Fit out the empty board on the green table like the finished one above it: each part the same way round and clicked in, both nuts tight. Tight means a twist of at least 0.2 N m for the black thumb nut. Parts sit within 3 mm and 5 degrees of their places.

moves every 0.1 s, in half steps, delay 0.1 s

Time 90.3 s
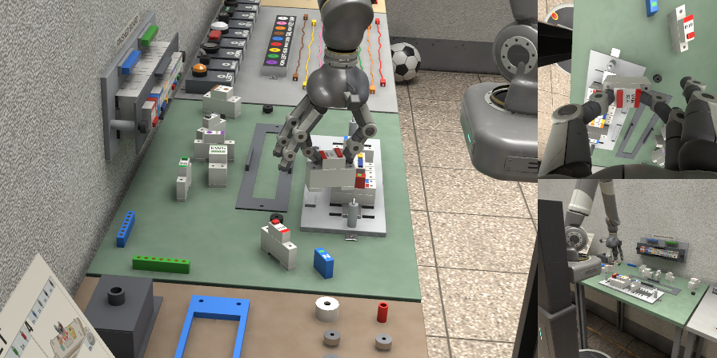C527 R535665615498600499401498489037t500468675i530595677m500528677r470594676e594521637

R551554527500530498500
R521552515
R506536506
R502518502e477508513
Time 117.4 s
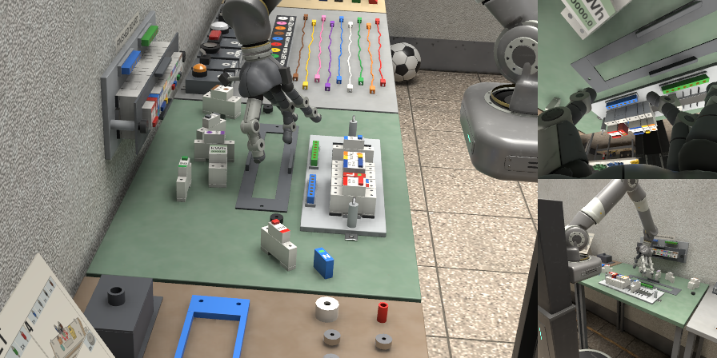C527 R505677656520597485559500581085t500435676i530624657m500543678r470622659e563543657

R437486551521568521500t500513500e505488482
R435486555523568517500t500512500
R427488554525566515500t500506500
R421496558525564511500t500507500i500498502m500487498r500501499
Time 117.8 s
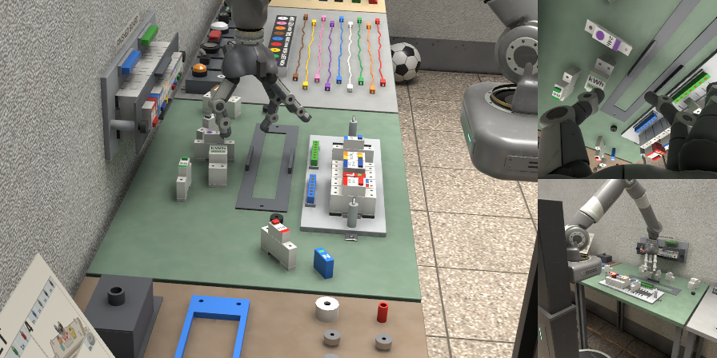C527 R490674669499600495592503540067t500450676i530624657m500540678r470622659e563541653

R429508551522552507500t500503500i500501500m500500501r500502498
R454520536514530503500t500501500m500501500
R477524519508512502500t500503500m500506501r500504496
R494520506
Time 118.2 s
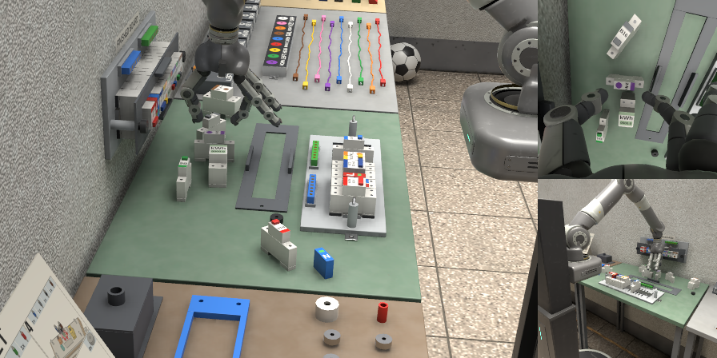C527 R475675680495599510600504503059t500455676i530625657m500537678r470621660e553547647

R498510500
R500506498r500505496
Rr500503497
hold
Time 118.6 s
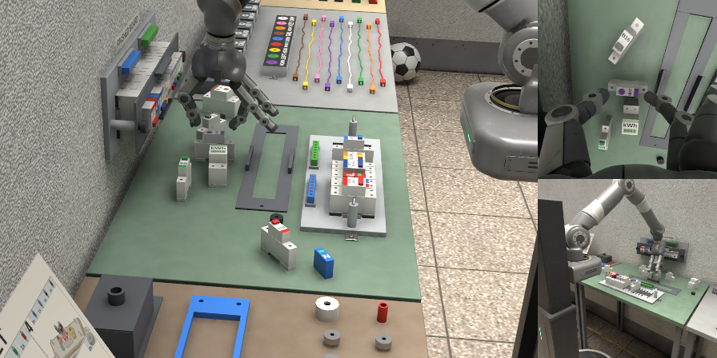C527 R474678681494599512600505502059t500457676i530625657m500539678r470624658e552549646

hold
R500514500
R498528500
R498530500
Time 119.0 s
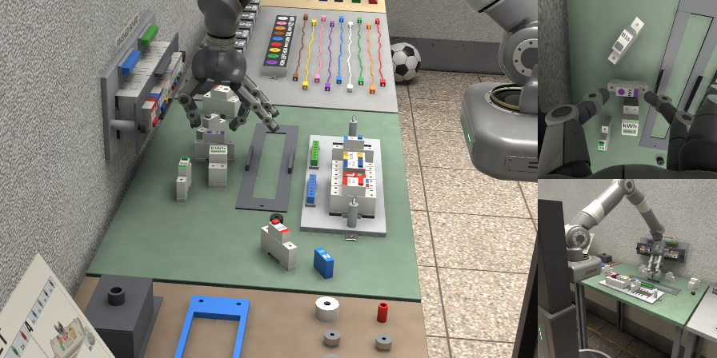C527 R474679681494599512600505502059t500457676i530625657m500539678r470624657e551549647

R500522498t500504500m500496500
R502514498t500505500m500495500e496508508
Rt500505500
R500500502500500500500i500499501m500494499
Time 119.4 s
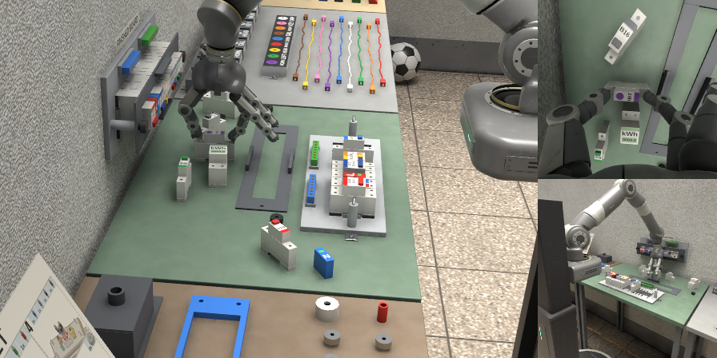C527 R474684680495599512600505502054t500460676i530625657m500537678r470624657e549552647

Rt500513497i500496504m500480495r500495505
Rt500505500i500499500m500495500r500501500
Rt500500501m500502501r500501499
R500500500t500511497i500500499m500484495r500499500
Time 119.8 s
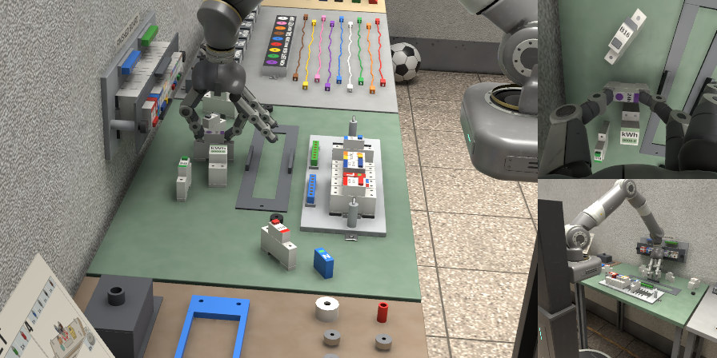C527 R474684681495599512600505502040t500465675i530622659m500529677r470623659e549552648

Rt500524492i500499501m500465485r500496503
Rt500533487i500496503m500454477r500494505
Rt500531488i500494504r500494505
R500494500t500532488i500494505m500454477r500495504
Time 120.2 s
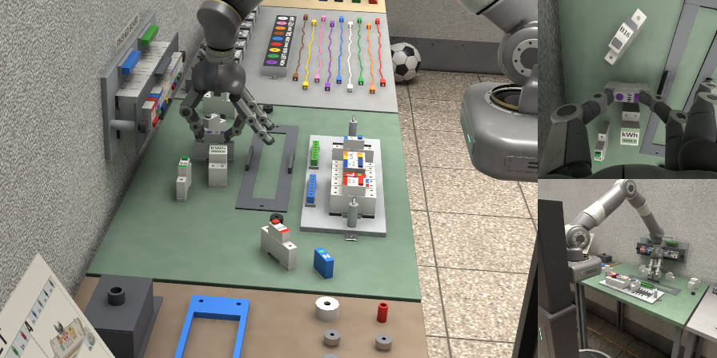C527 R474685681495599512600505502037t500467675i530617664m500527677r470615665e549552648

R500486500i500497502r500496503
R500476500i500499500r500497502
R500468500
R500470500i500496503r500498501
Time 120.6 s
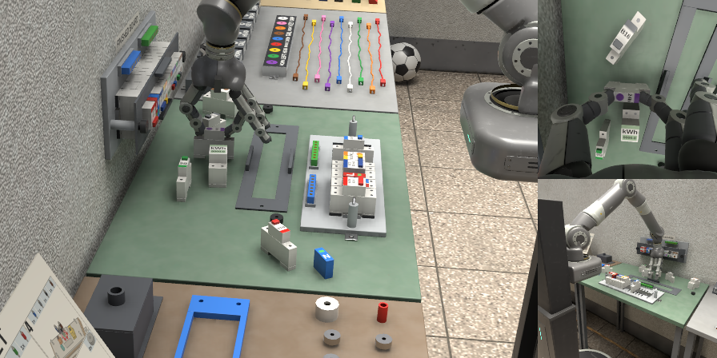C527 R474682681494599512600505502037t500467675i530609670m500528677r470610669e550550647

R500480500i500493504r500498501
R500490500i500495503r500497502
R500496500i500499500r500496502
Ri500499500
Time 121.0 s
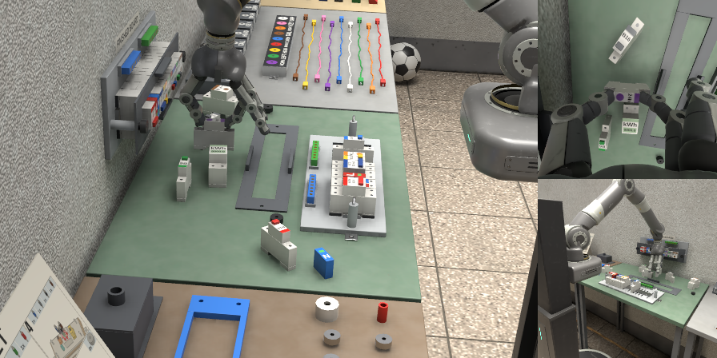C527 R474677681495599512600505502037t500467675i530602673m500528677r470607671e552548647

Ri500497501
Ri500496502r500496502
R504490500i500495502r500495502
R508474500500498500500
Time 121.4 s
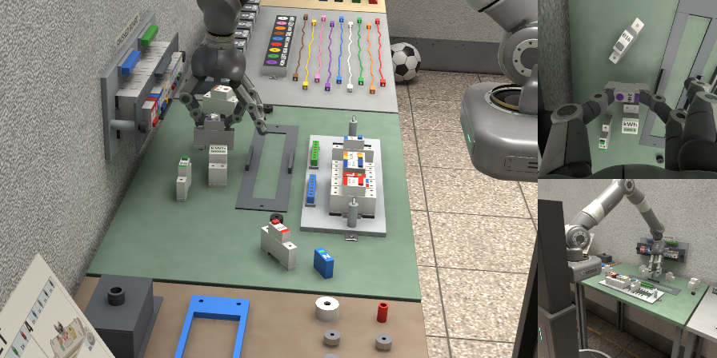C527 R474676681495599512600505502037t500467675i530599675m500528677r470600674e552548646

R526456501500486500500i500496502r500496502
R552442501500466500500r500496502
R570446501500448500500
R572462500500436498500
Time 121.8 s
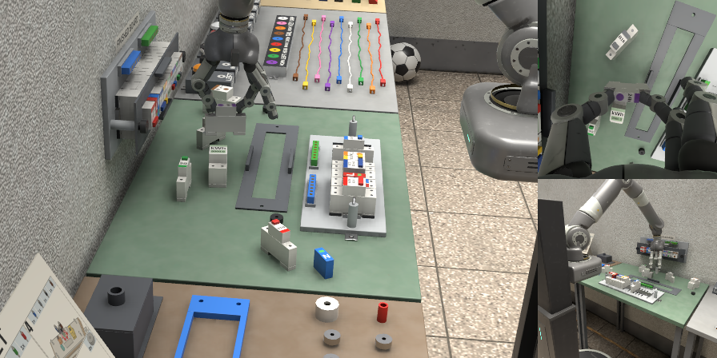C527 R484665681491599511596506526037t500467675i530595676m500528677r470596676e564537647

R566476501498430498500e569464527
R558484501498430498500e565472531
R556486503500430500500
R554490501500430500500
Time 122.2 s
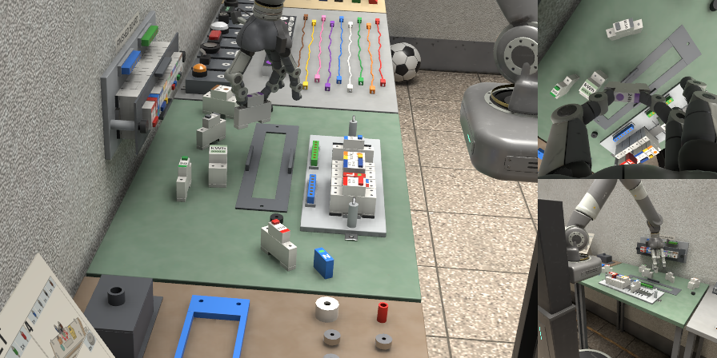C527 R496662681488599506574505568037t500467675i530595677m500528677r470595676e576531651

R550492500498430498500
R548492502498430498500
R548492502500430498500
R548492500500430500500
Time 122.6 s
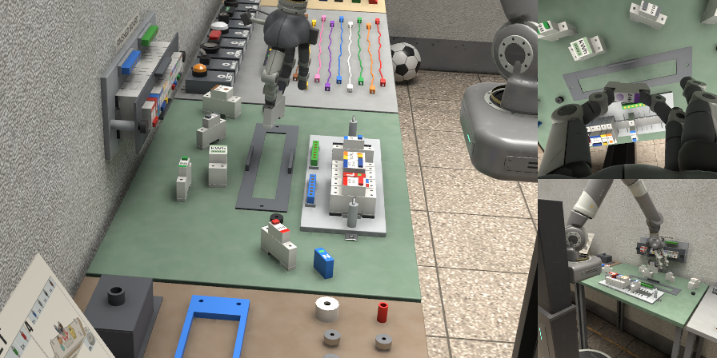C527 R508660681487599499528505596037t500467675i530595677m500528677r470595676e587528655

R548494500498430500500e539494522
R548494502500430498500e537496522
R548494504500428498500e533496514
R548494500500428500500e532496510
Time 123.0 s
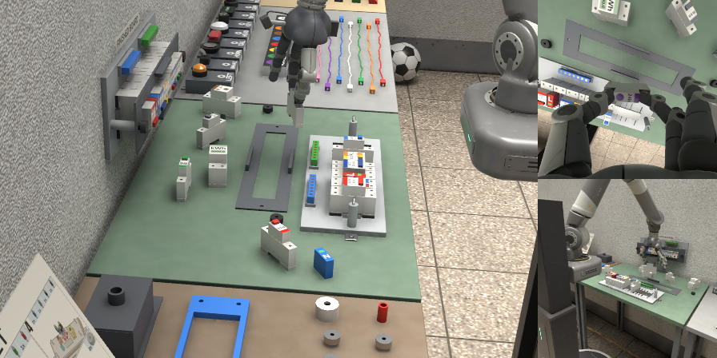C527 R519658681489599493473504596037t500467675i530595677m500528677r470595676e596526659

R548494498498430500500
R550494502498430498500
R552498503500430498500
R554500499500430500500
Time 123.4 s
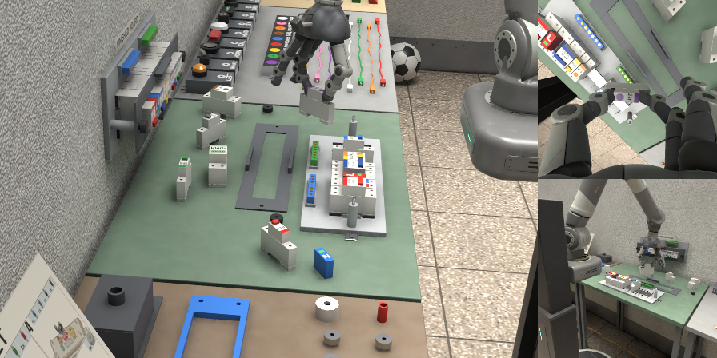C527 R531657682495599488422504563037t500467675i530595677m500528677r470595676e604525660

R560504497500430500500
R566514499500430500500
R562536495500442498500e519504517
R549564490500462498500e504516538
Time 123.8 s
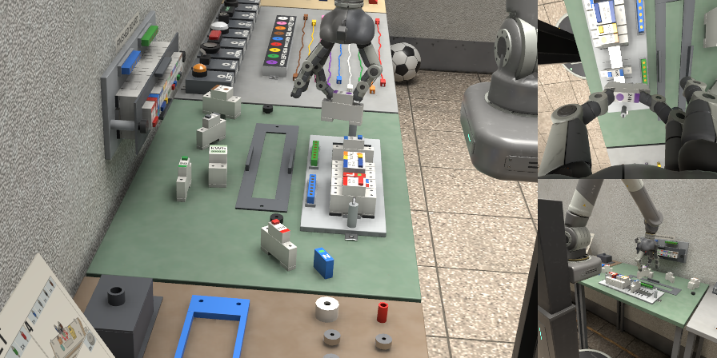C527 R544660681501599487402503522037t500467675i530595677m500528677r470595676e608524659

R529576489498480500500
R510568491
R502548494
R500528496
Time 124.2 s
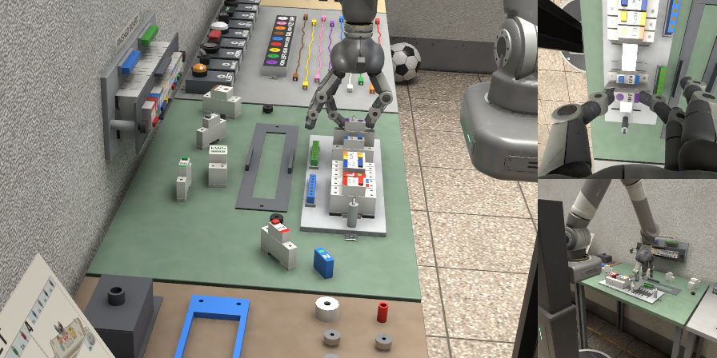C527 R549675679503599486400504508037t500467675i530595677m500528677r470595676e607529669

R500512498502500500500
hold
hold
hold
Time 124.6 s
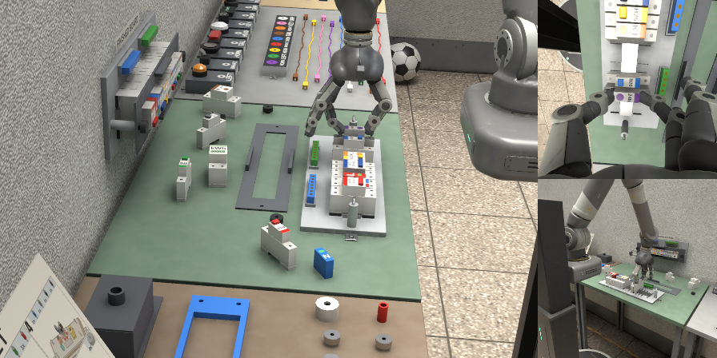C527 R549678679503599487400504508037t500467675i530595677m500528677r470595676e604530671

R500500500
R500502498
R500506496
R500510496
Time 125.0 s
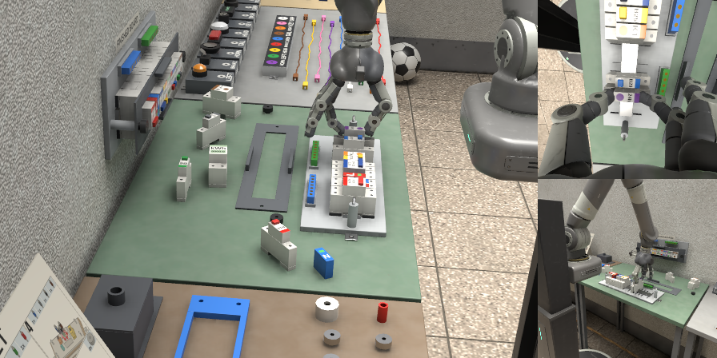C527 R549678678502599487400504508037t500467675i530595677m500528677r470595676e604530671

R498510498
R498512500
R500518500
R500524498
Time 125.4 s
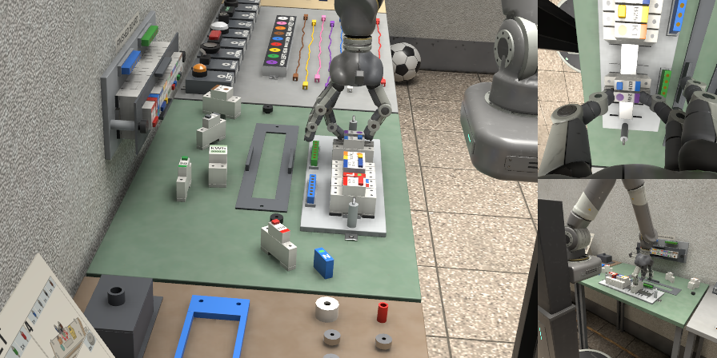C527 R549681678503599487400504508037t500467675i530595677m500528677r470595676e603531673

R500532498
R500528498
R500528498
R502526498500500498500
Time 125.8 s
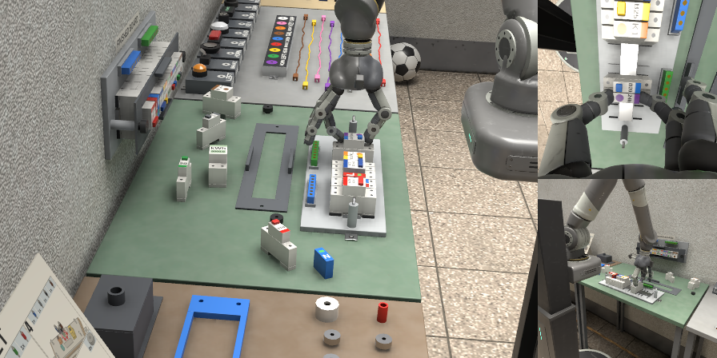C527 R549682678502599487400503508036t500467675i530595677m500527676r470595676e601532674

R502526498
hold
R502516498t500532488m500456479
R500502500
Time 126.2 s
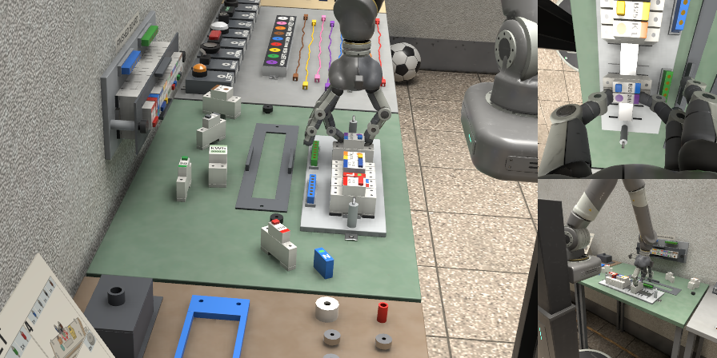C527 R549682678503599488400504508036t500467675i530595677m500527675r470595676e601532674

R500494500
hold
hold
hold
Rt500517495m500476492
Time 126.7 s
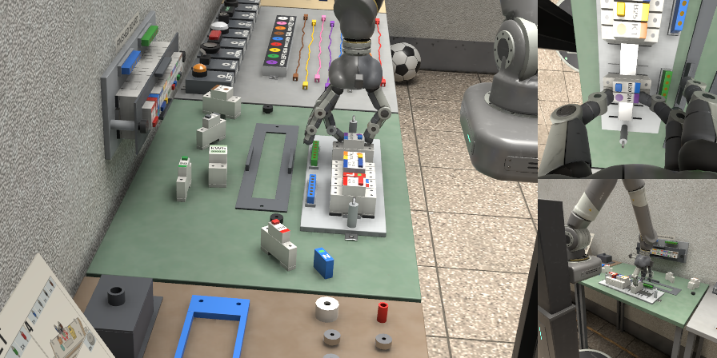C527 R549682678503599487400504508037t500466675i530595677m500526676r470595676e601532673

Rt500501500m500499500
Rt500499500m500501500
Rt500498500m500502500
Rt500497500m500502500
hold
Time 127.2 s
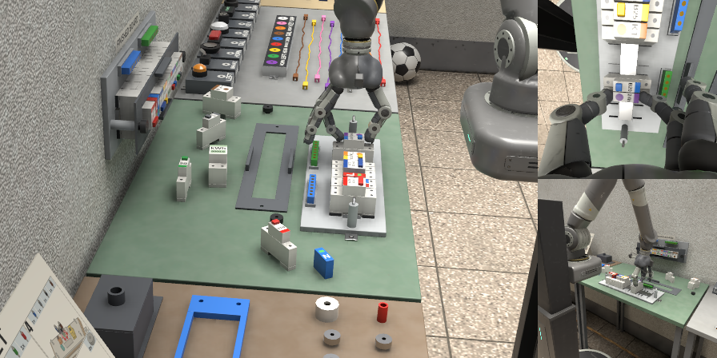C527 R549682678503599487400504508042t500464675i530595677m500529677r470595676e602532673

Rt500498500m500501500
Rt500499500i500510495m500504500r500510495
Ri500517491m500505501r500517491
Rt500499500i500521487m500505501r500517490
R500490500i500518487r500515490
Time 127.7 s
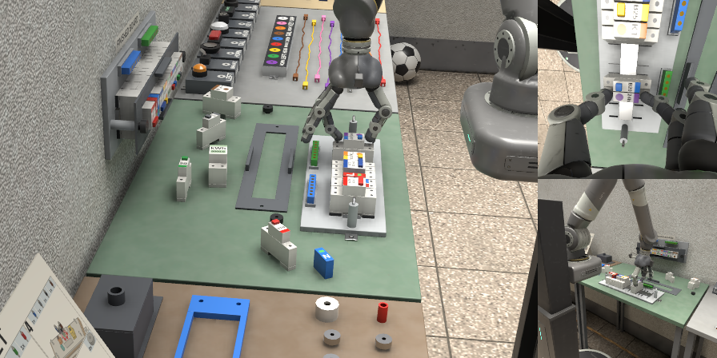C527 R549682678503599487400504508048t500462675i530604672m500533677r470604672e601532673

R500470500i500510492r500512491
R482450491500496500500t500496501i500508493m500504501r500510492
R453436480502486502500r500506494e508480466
R423442468506472500500t500497500e485490475
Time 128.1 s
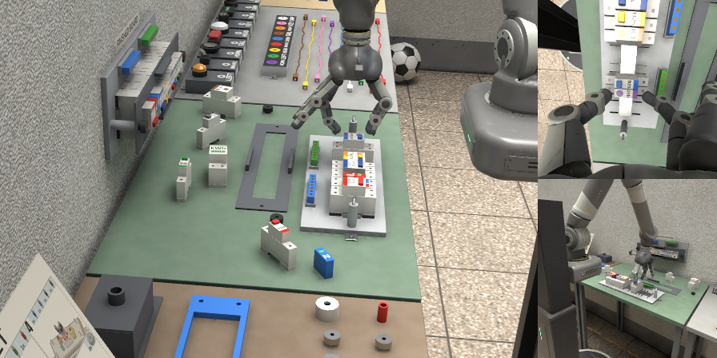C527 R547675677503599488400504507053t500461676i530621660m500537678r470621661e604529669

R400460461510458500500r500503497
R386478454512444503500i500501499
R384490452512436505500
R386494452512432509500
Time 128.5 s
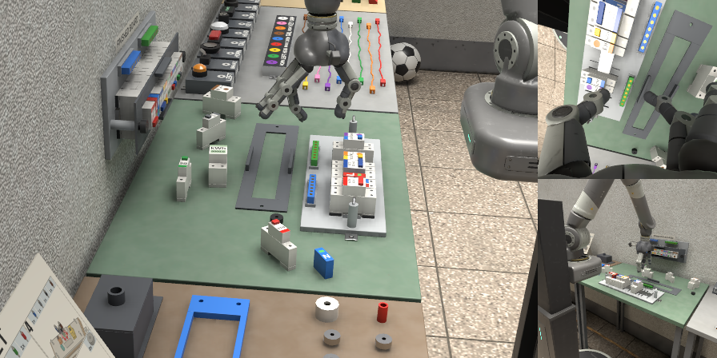C527 R527666669505600496403503476058t500458676i530624657m500539678r470621660e595529665

R388496452511428511500r500505496
R390498455511428513500
R390500455511428517500r500502498e448532507
R390500455507430516500
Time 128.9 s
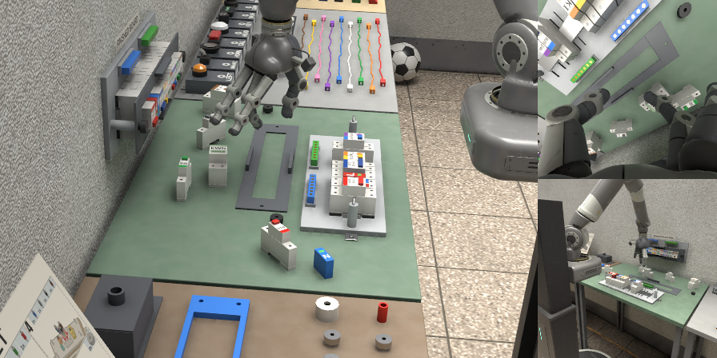C527 R498665657496600506435502424058t500458676i530625657m500539678r470625657e578538667

R388502456505432516500
R388512458503438516500
R390524459501448514500
R409536467499462512500
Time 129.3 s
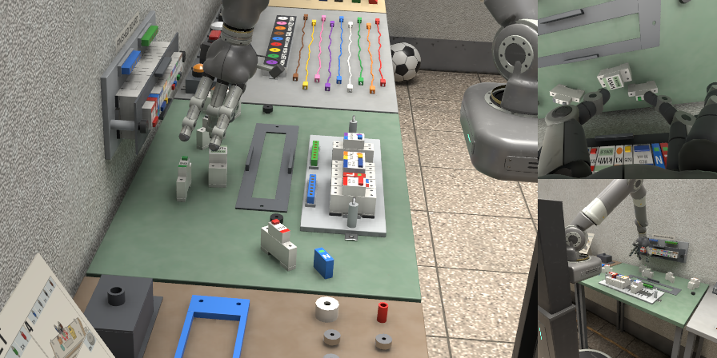C527 R476666648484599505474501403058t500458676i530625657m500539678r470625657e568545669

R441546479500480508500
R470542491500492504500
R488528497
R498516502500500502500
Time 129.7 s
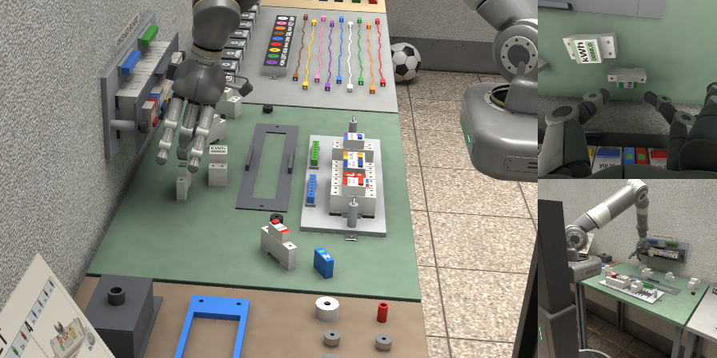C527 R461674642479598501494500400058t500458676i530625657m500539678r470625657e556556669

hold
R502500500
hold
hold
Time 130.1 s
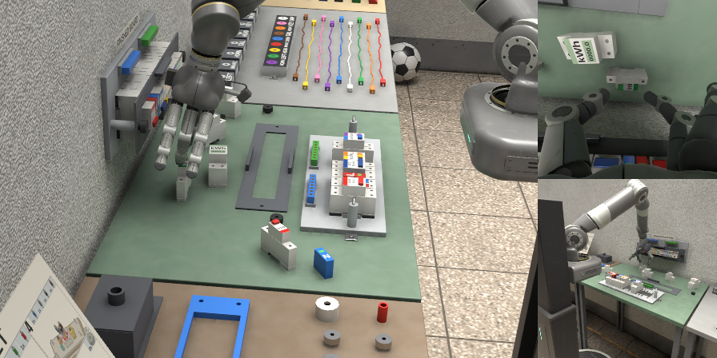C527 R461676642478598501494500400058t500458676i530625657m500539678r470625657e556557669

R500518500e496512508
R500534500
R500538500500500502500
R500530500t500504500m500495499
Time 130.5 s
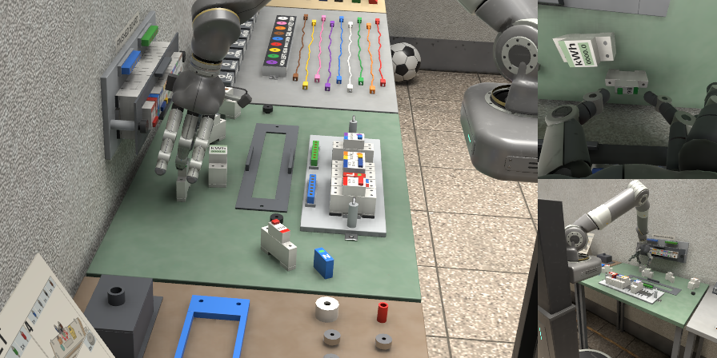C527 R461680642478598501494500400058t500458676i530625657m500539678r470625657e554560670

R502518500500500500500t500505500
R500508500m500496500
Rt500504499i500499501m500494499r500499501
Rt500513497i500495505m500480495r500495505
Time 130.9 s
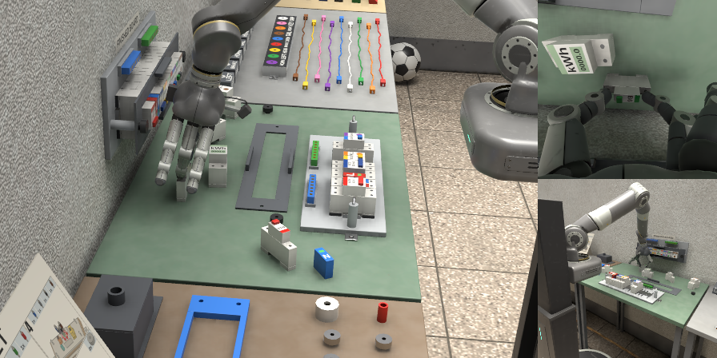C527 R461685643478597501494500400050t500461676i530625657m500535678r470625657e553561670

Rt500503500i500499501m500495499r500499501
Rt500512498i500496504m500484496r500497502
Rt500524493i500496504m500468487r500496504
Rt500531488i500494505m500456479r500492506
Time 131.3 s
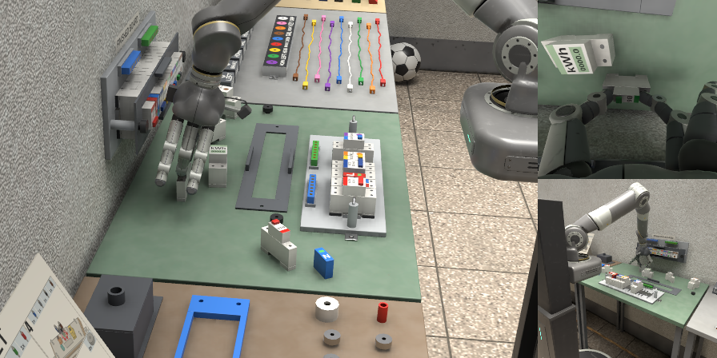C527 R461685643478597501494500400039t500466675i530620661m500528677r470621660e553561670

R500498500i500492506r500492506
R500490500t500532488i500492506m500454478r500492506
R500480500i500494504r500492505
R500472500i500495503m500454477r500492505
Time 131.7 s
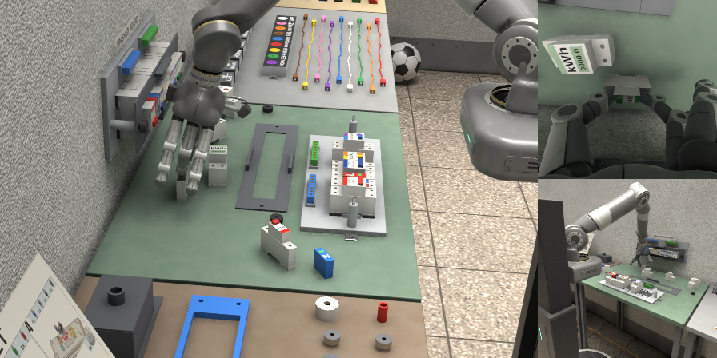C527 R461684643478597501494500400037t500468675i530613667m500528677r470613666e553561670

R500468500i500496503r500492505
R500474500i500495503r500492505
R500484500r500492504
Ri500499501
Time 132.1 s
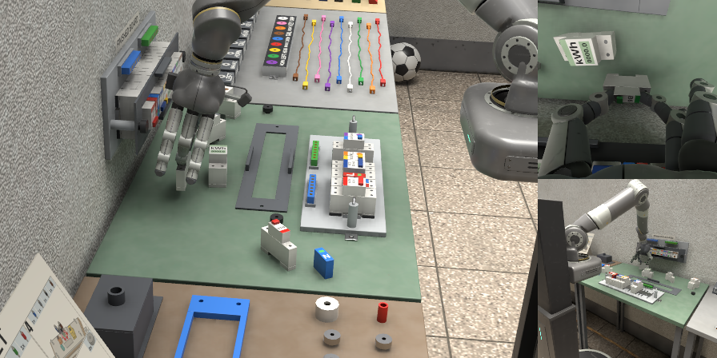C527 R461678642477597501494500400037t500468675i530607671m500528677r470603672e555558670

R500498500i500498501r500496502
Ri500498501r500496501
Ri500499500r500497501
R502496500i500499500
R504480502i500498501
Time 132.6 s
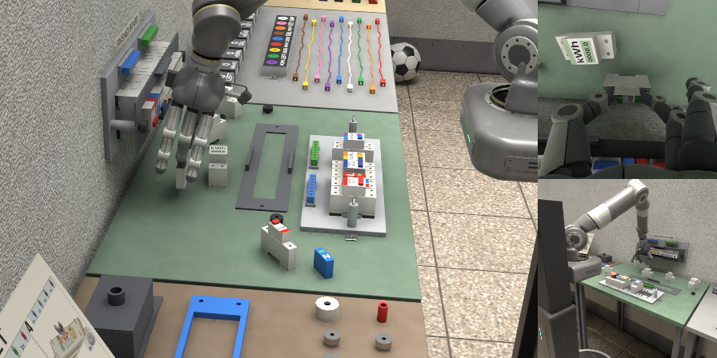C527 R461677642478597501494500400037t500468675i530603673m500528677r470595676e555558669

R510462504i500496502
R529440513500506500500
R553428527500514500500e562444505
R574430536500526500500i500497501
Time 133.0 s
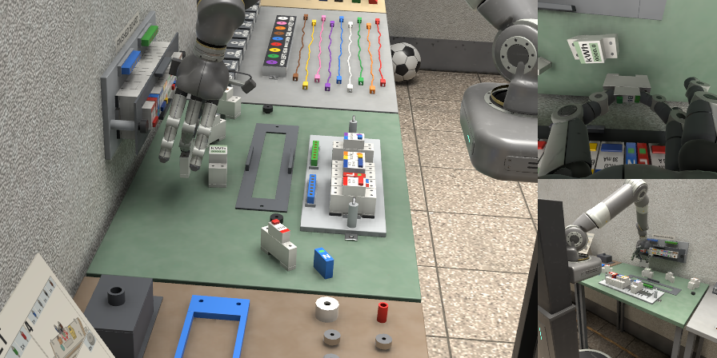C527 R465667645477597502490500400037t500468675i530599675m500528677r470595676e565548670

R588444544498538498500
R596458547498548498500
R600468547500554498500i500497501
R604476549500560498500
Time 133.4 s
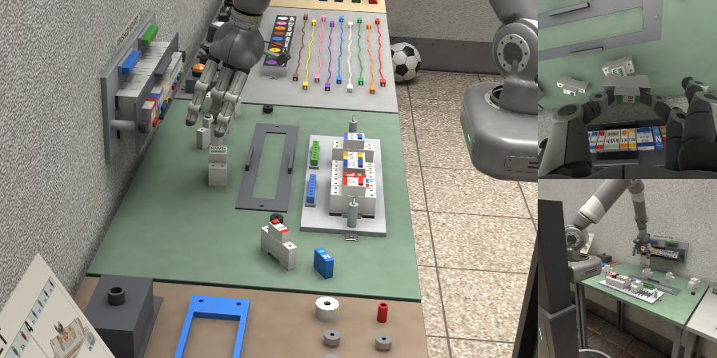C527 R482657653478597507465499406037t500468675i530597676m500528677r470595676e579537667

R602482549500566498500
R602486551500568498500
R602488551500568498500e557466449
R604492551498568498500e553472451
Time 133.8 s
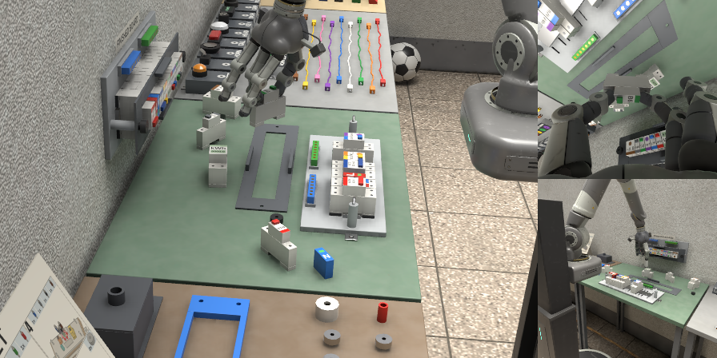C527 R505652664484597516425499434037t500468675i530594676m500528677r470595676e595525654

R604496549498568498500e545476450
R604502549500562498500
R602512547500556498500
R600528545500548498500
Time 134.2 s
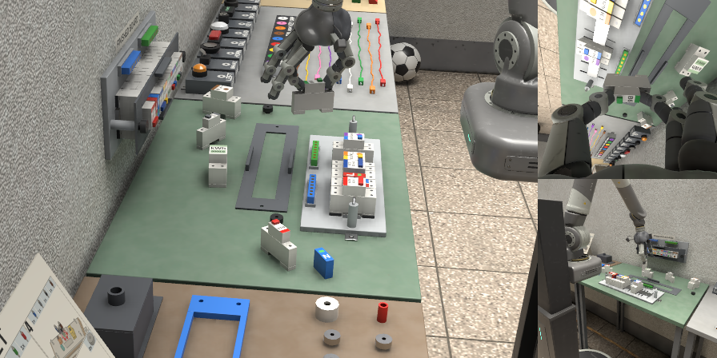C527 R529652676494598521402498479037t500468675i530594676m500528677r470595676e605519643

R590546539500536498500
R565574523500522498500
R536592508502510498500
R512584497
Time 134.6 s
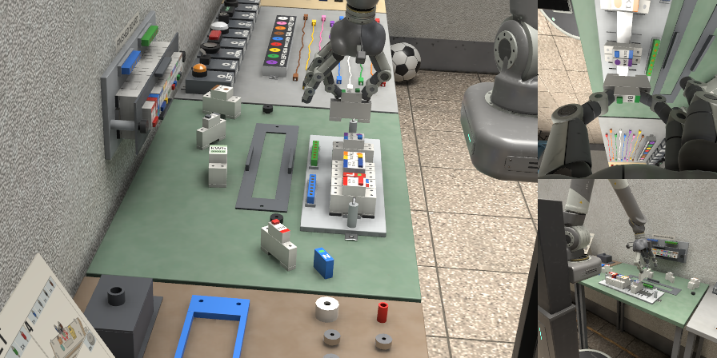C527 R548662684500598521400499508037t500468675i530594676m500528677r470595676e606519645

R502564490
R498538490e474518533
R498520494e487510519
R500508498
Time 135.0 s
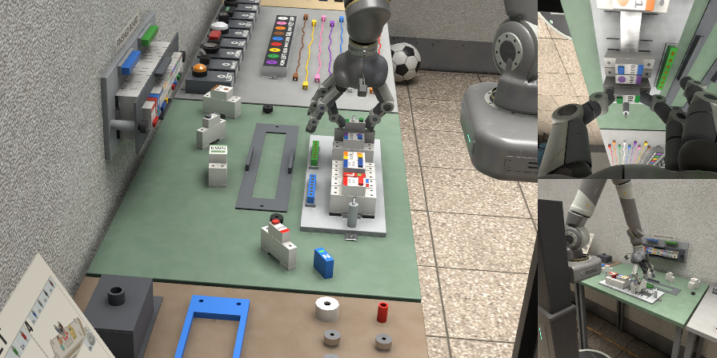C527 R550677683501598522400499509037t500468675i530594676m500528677r470595676e597525657

R500502500
hold
hold
R498504496
